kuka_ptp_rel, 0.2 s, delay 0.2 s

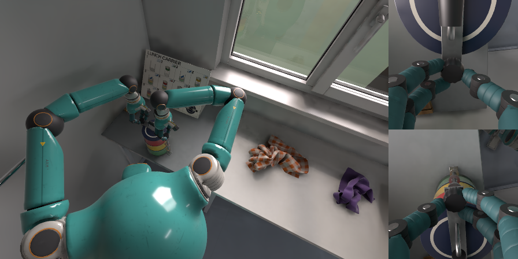R joints 83 69 -55 131 102 -97 -39, 322 -183 211, -1 0 -100, -51 86 0, 15, tips 0 -17 148, 12 18 150, -12 13 148. L joints 119 20 -93 72 117 -78 11, 447 -99 210, 0 -1 -100, -50 87 -1, 14, tips 0 17 147, 12 -18 149, -12 -10 148. Torso joints 484. Base. Camera -151 -88 997, 47 -24 -85, -41 -91 4

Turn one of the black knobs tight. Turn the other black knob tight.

R: PTP_REL {A1 0.04, A2 -0.01, A3 0.03, A4 0.03, A5 0.02, A6 -0.03, A7 0.05}
R: GRIP(0.3)
L: PTP_REL {A1 0.04, A2 0.06, A3 0.01, A4 0.08, A5 0.00, A6 0.01, A7 0.04}
L: GRIP(0.2)
L: SET_thumb({thumb_x 0.0, thumb_y -4.0, thumb_z -2.7})
L: SET_middle({middle_x 0.0, middle_y -1.1, middle_z 0.3})
